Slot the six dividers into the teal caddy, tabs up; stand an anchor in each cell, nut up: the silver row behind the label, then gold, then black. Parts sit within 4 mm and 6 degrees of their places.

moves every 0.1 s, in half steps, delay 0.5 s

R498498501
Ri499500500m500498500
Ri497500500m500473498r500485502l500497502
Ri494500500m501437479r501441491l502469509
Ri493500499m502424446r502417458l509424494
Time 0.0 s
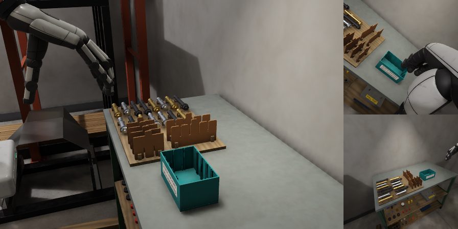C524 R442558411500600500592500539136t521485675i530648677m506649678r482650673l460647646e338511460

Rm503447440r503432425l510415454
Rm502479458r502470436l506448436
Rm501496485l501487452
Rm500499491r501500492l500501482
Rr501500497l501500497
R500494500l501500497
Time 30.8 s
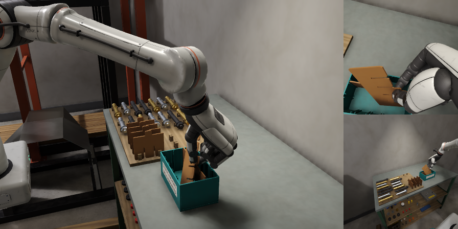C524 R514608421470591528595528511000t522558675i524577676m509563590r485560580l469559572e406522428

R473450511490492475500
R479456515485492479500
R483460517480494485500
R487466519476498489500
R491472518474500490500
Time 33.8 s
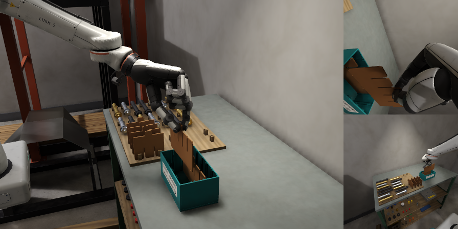C524 R504590431528573437595490530000t522558675i524577676m509565589r486561579l469559572e362502448

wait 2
R499502498504500499500
R499506496509500498500
R499510493510500497500
R501512494509500498500
R497514497506500501500
R497512500
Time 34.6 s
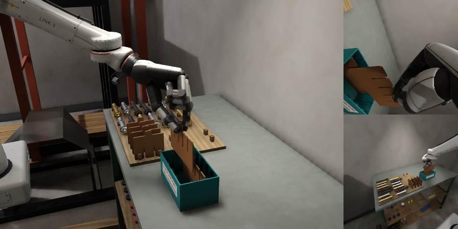C524 R504591431528574438595489530000t522558675i524577676m509565589r486561579l469559572e362502448

hold
hold
hold
R499506498500502500500
R499514498
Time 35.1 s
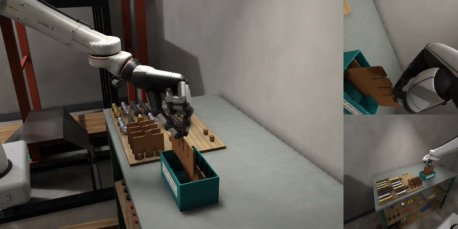C524 R504595430529577443595487529000t522558675i524577676m509565589r486561579l469559572e363502447

R499518498
R499518498499500498500
R499524498
R498532501
R497540500
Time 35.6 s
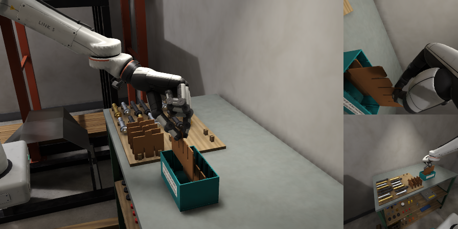C524 R504597430528577443595487529000t522558675i524577676m509565589r486561579l469559572e364502447

R499546498
R499548498500500500500
R497544500
R497532500
R499522498
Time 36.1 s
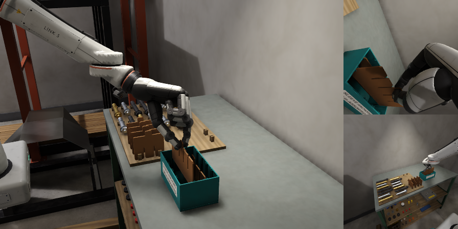C524 R504605430528577442595486529000t522558675i524577676m509565589r486561579l469559572e368503448

R499510498
hold
hold
Rt501504499i500495499
Rt500499500i500499500
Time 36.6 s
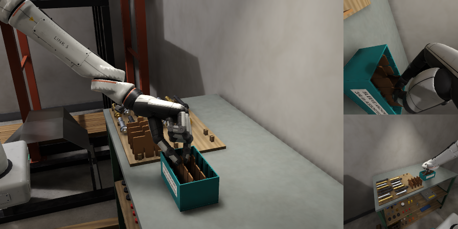C524 R504615430528577442595486529000t522558675i524577676m509565589r486561579l469559572e374504448

Ri500501500
Rt500499500
R499500498
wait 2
R500482500
R498464501t501498500i500502500
R495450509500502500500t500489501i499510500m500498504r500499502l501498503
R491448520503506500500t500481501i498518501m500499506r501499505l500498504
R483460539509520495500i498514501m500498511r501496507l500497508
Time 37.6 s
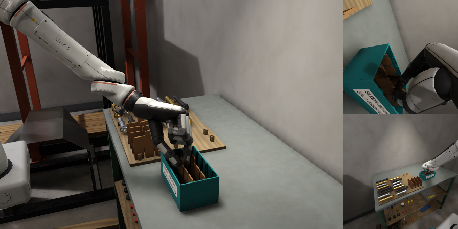C524 R504616429529577442595486529000t521556675i523579677m509564589r486561579l469559572e375504448

R473482555515534493500m500500507r500498509
R467494568519544492500i500502500m499502505r499500506
R465496575521550491500m500500503r499501505l501500502
R462498580524552491500m500500503r500500503l501500502
R462498577522552492500m500500503l501500502
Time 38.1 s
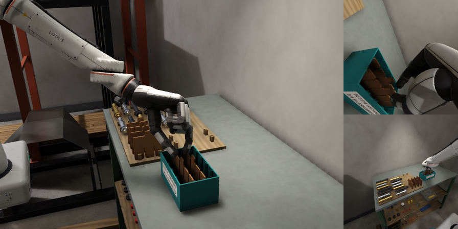C524 R503605433527578443596485524015t522542676i522592677m509563594r486559583l469557575e367503448

R462496577524552491500m500500503r500499502l501500503
R462494577524552491500
R462492574522552492500m500499502
R462490574522552492500
R461490576525552493500
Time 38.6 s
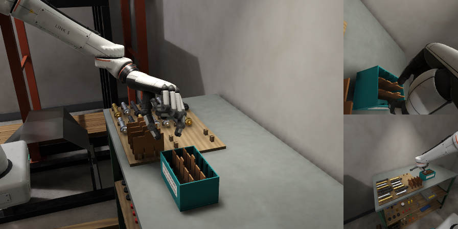C524 R493604453512587452594475478022t522536676i522597678m509562602r486558592l469555582e370504454

R461490573525552493500
R461490573524552491500
R461492570522550492500
R465500562521546494500
R472510548517536496500
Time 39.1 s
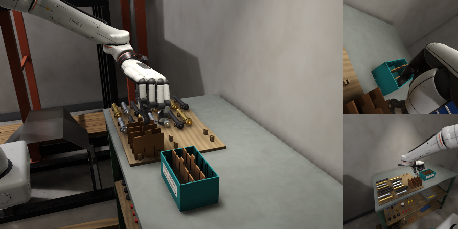C524 R482603475502595470569477432022t522536676i522597678m509562605r486557594l470555584e376506462

R483518527512522498500
R492522509504510499500
R497514500
R500504497
hold
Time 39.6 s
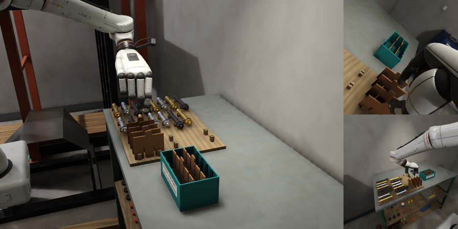C524 R472602495502599490530490405022t522536676i522597678m509562605r486557594l470555584e380509470

hold
hold
hold
R499504496t500504500i500496500
R499512493t500510501i500491501
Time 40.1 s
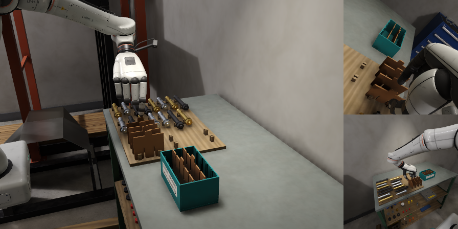C524 R470605498502600493523493403022t522536676i522597678m509562605r486557594l470555584e382510471

R499516493t500510501i500490501
R499516493t500510500i501489500
R499514493t500505500
R499514493t499504500i500494500
R499514493t500501500i500499500
R499512493500498500500t500504499i500495499m500500499r500500499l500500499
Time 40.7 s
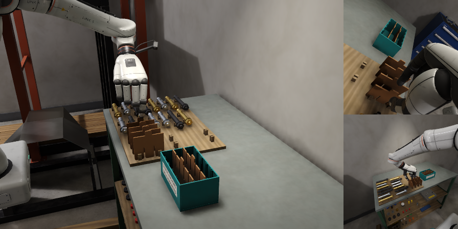C524 R470608497502600493523493403010t522544677i522589679m509562605r486557594l470555584e382510471

R501506494t500503500i500499500m499500500r500501500l500500501
Rt500502500l500500501
R499498498i500501500m500500501
Rt500502500i501497500
Rt500505500i501495500
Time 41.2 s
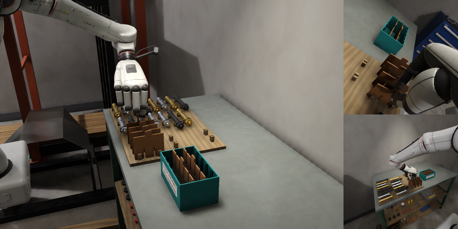C524 R471612496502600493524493403000t522551677i523580678m509562605r486557594l470555584e383511471

Rr500499500
Rt500505500i500496500
Rt500505498i500494498m500500499r500500499l500500499
Rt501510496i502488495m500500495r500500496l501500496
Rt501514494i503484493r500500496
Rm500500495r500500496l501501496
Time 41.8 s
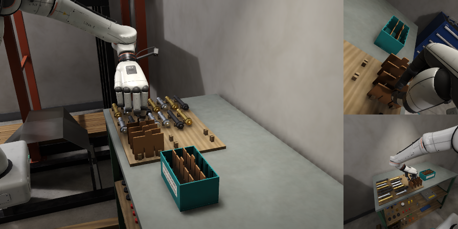C524 R471613496502600493524493403000t522555677i523577679m509562606r486558594l470555585e383511471

Rt501514495m500500495r500500496l501501496
Rr500500496
Rm500500496r500501496l500501497
R499496498m500500496r500501496l500501497
R499482498
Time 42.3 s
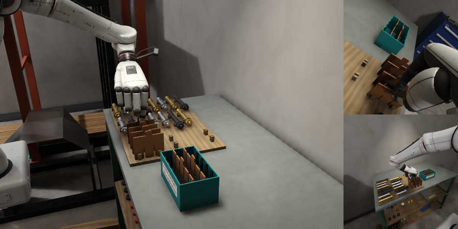C524 R471613496502600493524493403000t522557676i523576678m509562601r486557590l470556582e383511471

R499462498m500500496r499501496l500501497
R497444497
R500432497m500501497r499501497l500501497
R502416493m500502498r500502498l500501498
R506408488
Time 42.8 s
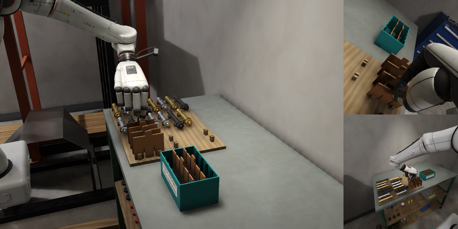C524 R471612496502600493524493403000t522557676i523576678m509562594r486558584l470558576e383510471

R518420465
R532444438m500500499r499502499
R546476411
R556492395
R560500387
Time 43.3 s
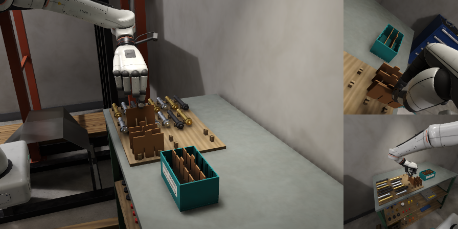C524 R471594495502600494524493403000t522557676i523576678m509564590r486559580l469559572e378508467

R562500386
R560500387
R559500385
R559500385
R560500387
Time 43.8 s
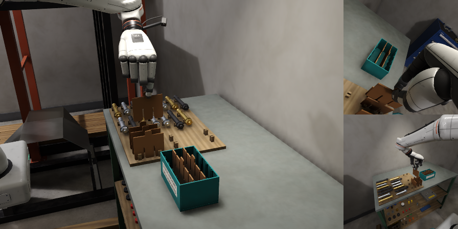C524 R482584474501600494524494403000t522557676i523576678m509564589r485561579l469559572e380507460

R560502390
R557502392
R548504407
R537506429
R521514460
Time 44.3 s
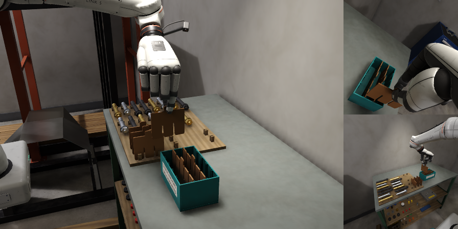C524 R499584443500600494524494403000t522557676i523576678m509564589r485561579l469559572e388509454

R508520481
R501514494
hold
hold
hold
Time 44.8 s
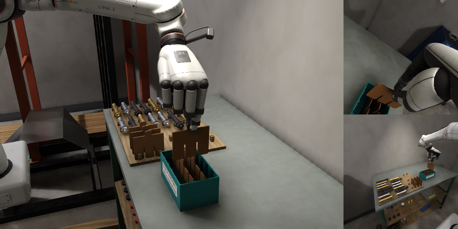C524 R512586419501600494524494403000t522557676i523576678m509564589r485561579l469559572e397513449

hold
hold
R496498501
hold
hold
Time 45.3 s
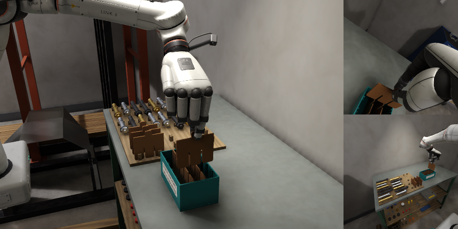C524 R513589418502600493524493403000t522557676i523576678m509564589r485561579l469559572e397513449

hold
R497508503500502500500
R495520504499504498500
R497526503497504500500
R498522501
R498520501
R496520501
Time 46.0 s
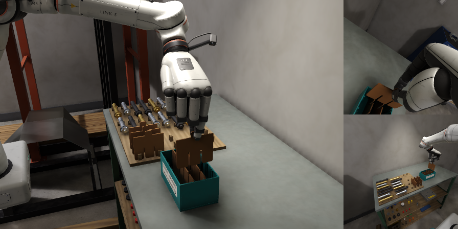C524 R513589418502600493524493403000t522557676i523576678m509564589r485561579l469559572e397514449

R496524501
R497532500
R497542500
R497550500
R498550501
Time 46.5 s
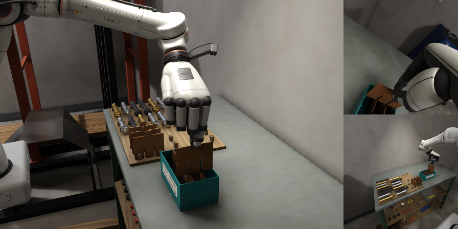C524 R513596419501600492522492403000t522557676i523576678m509564589r485561579l469559572e399514449

R497548500
R497536500
R497524500
hold
R497500500
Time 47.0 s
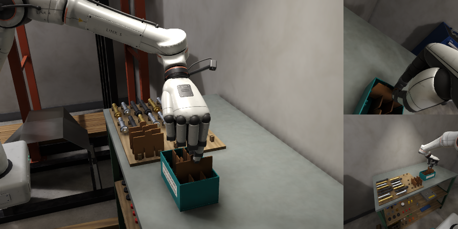C524 R513608419501600492522492403000t522557676i523576678m509564589r485561579l469559572e402516449

R497498500
hold
Rt501510497i502489496
Rt500504499i500496499
Rt500499500i500501500
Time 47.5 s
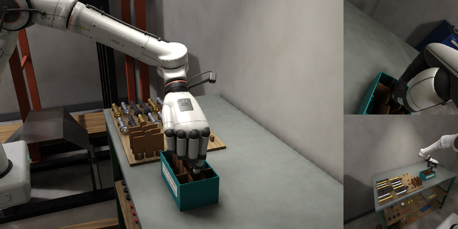C524 R513614419502600492522492403000t522557676i523576678m509564589r485561579l469559572e403517450

Rt500499500i500501500
Rt500498500i500502500
Rt500498500i500502500
Rt500495500i499505500m500499502r500499502l500499502
Ri499505500m500500503
Rm500498509r500497509l501497507
Rm500499506r500498506l501499504
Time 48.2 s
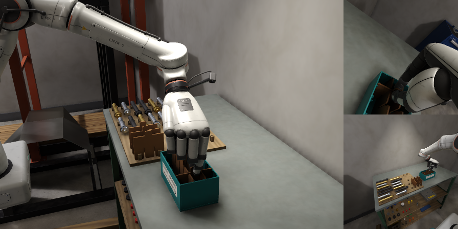C524 R513614419502600492522492403000t521555676i523578678m509564589r485561579l469559572e403517450

Rt500499500m500499509r501496506l501498507
Rm500500508r501498505l501499506
hold
hold
R497482500m499500501r499501502l501500501
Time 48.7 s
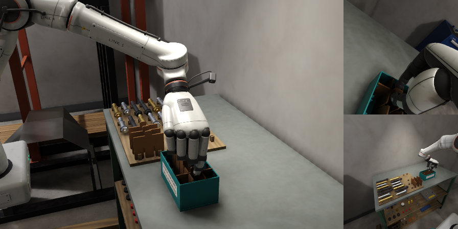C524 R513614419502600492522492403001t521550676i522583678m509562596r486558585l469557577e403517450

R498464501t500497500i499503500
R495450507t500492501i499508500r500501502
R488450517t500487500i499513500
R478462536t500490500
R466482553
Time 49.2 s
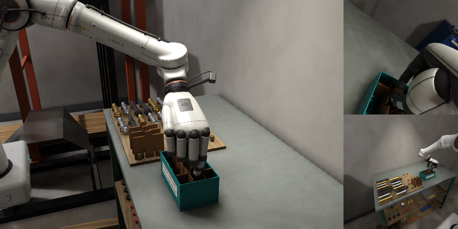C524 R513614419501600492522492403002t521550676i522583678m509562605r486556591l470556584e403517450

R454494576
R445498591
R441498599
R438498602i500501500r499500500
R440498600
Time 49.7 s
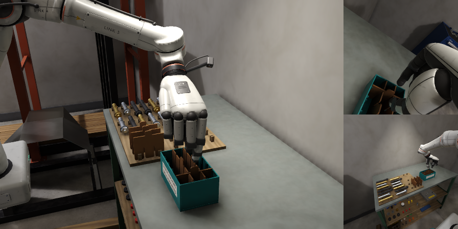C524 R510603424502600492522492403020t521537677i522595678m508562605r486557594l470556584e397513452

R440496600504498502500
R438494602
R438492602
R441492599
R447494590
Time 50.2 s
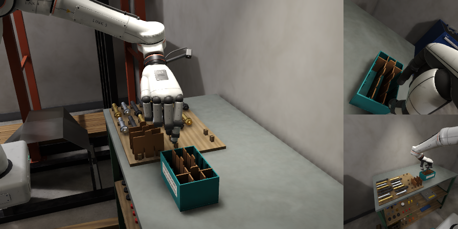C524 R495603450503600491522491403022t521536677i522596678m508562605r486557594l470556584e387509458

R456502572
R468512552
R483520529
R492522509
R497514500
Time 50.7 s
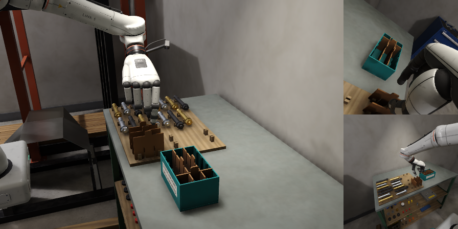C524 R479601478504600492523491403022t521536677i522597678m508562605r486557594l470556584e380508464

hold
hold
Rm499500500
hold
R500498497
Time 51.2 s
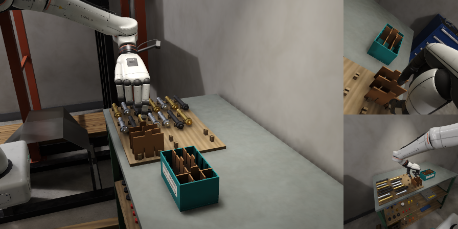C524 R473605488502600492523492403022t521536677i522597678m508562605r486557594l470556584e381509467

Ri501500500
R500500497
hold
hold
R497498497
R497502497t500506500i499495500
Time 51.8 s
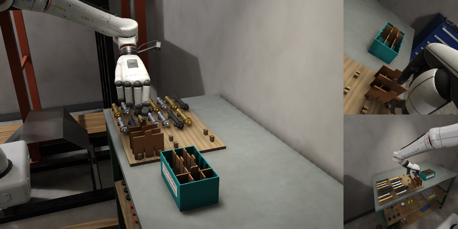C524 R473605488502600493523493403022t521536677i522596678m508562605r486557594l470556584e381509467

R499512496t500511500i500489500
R498518494500498500500t500512500i501488500
R498520494t500511500i501489500
R499520493t500503500
R499520493t500503500
R499514496t500502499i500496499
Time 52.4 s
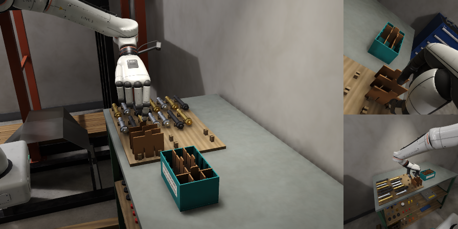C524 R473606488502600493523493403017t521539677i523594679m508562605r486557594l470556584e381509467

Rt501507498i501492497m500500497r500501497l500500498
Rt500501500i500499500m500500501r500501500l500499500
Rt500500501i500500501r500500501l500500501
Rt500499500i499500500m501500501r500500501l501500501
Rt501508498i500491497m501500496r500500497l501501497
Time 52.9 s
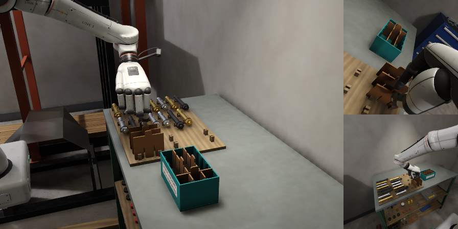C524 R473612487502600493524493403000t521551677i524581679m508562605r486557594l470556584e383509468

Rt501514496i501486495r500500496
Rt500500501i500501500m500500501r500500501l500500501
Rt500504499i500497499m500500501r500500501l500500501
Rt501510496i502491496m500500496r500501497l500501497
Rt501512495i502488495m500500495r500500496l501501496
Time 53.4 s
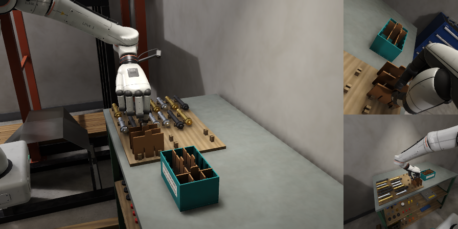C524 R474612487502600493524493403000t521553676i524577678m508562605r486557593l470556584e382509468

Rt501512496i502487496m500500495r500500496l501501496
Ri502488496m501500496r500501496l501501497
Rm501500496r500501496l501501497
Rm500500496r500501496l500501497
Rm500500496r500501496l500501497
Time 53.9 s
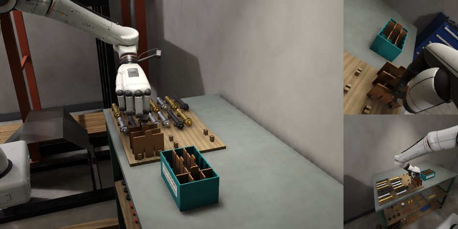C524 R474612487502600493524493403000t521556675i524575677m509562600r486558589l470557580e382509468

R497496497t501513496m500500496r500501496l500501497
R499482498m500501496l500501497
R499464498r499502498
R499448498
R500436497
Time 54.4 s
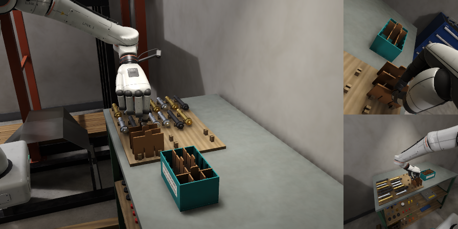C524 R474612487502600493524493403000t521555676i524574677m509562593r486559583l469558575e382509468

R502418496
R504410489
R516420469
R531442446501500502500
R547472421t504513496m500501499r500501499
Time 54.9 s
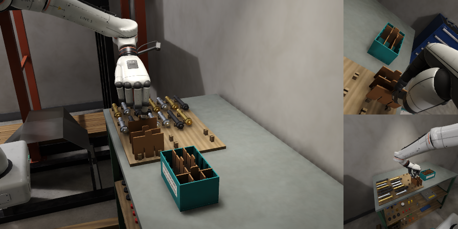C524 R474602487503600493524493403000t520556676i524574677m509563590r486561580l469560572e379508466

R559490401
R562500396
R562502393
R562502393
R562502393
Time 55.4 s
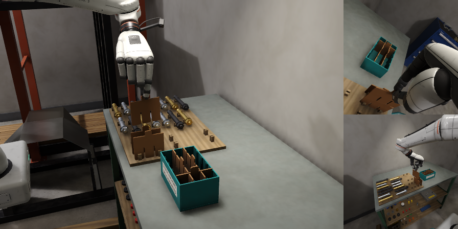C524 R480584476502600494524494403000t520556676i524574677m509564589r486561580l469560572e378506461

R564500394
R559502401
R550504413
R538508436
R523516461
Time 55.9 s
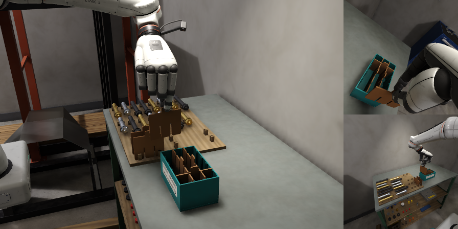C524 R498584447501600494524494403000t520556676i524574677m509564589r486561579l469560572e386508455

R507522484
R499514496
hold
hold
R498498501
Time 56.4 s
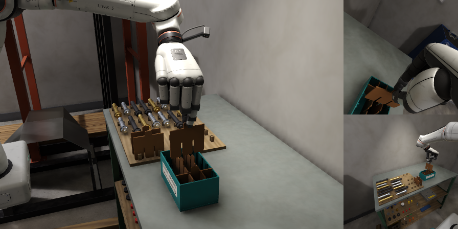C524 R510587427501600495524495403000t520556676i524574677m509564589r486561579l469560572e395512451

hold
Rt505513496i501490496
hold
R496498501
hold
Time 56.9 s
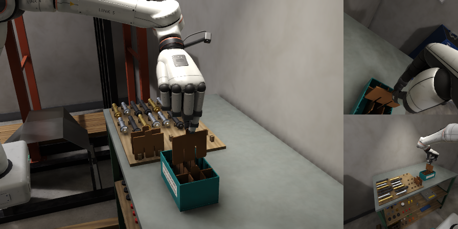C524 R510589426502600494524493403000t520556676i524574677m509564589r486561579l469560572e395512451

hold
hold
R497508497500508500500
R499520496500516500500
R500524497498514501500
